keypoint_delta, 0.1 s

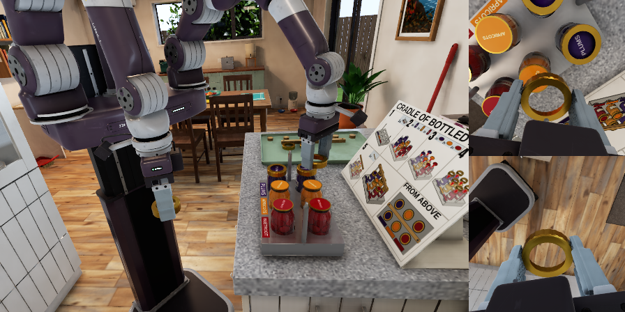R -159 300 422, -1 100 1, 29 1 -96, 55. L 191 299 586, 1 100 8, 80 -5 60, 56. Base. Camera 480, -3 43 90, 100 6 0

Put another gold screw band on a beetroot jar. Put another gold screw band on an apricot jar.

R500500501502500490496499509 L497502497492500494507499505 B500500500
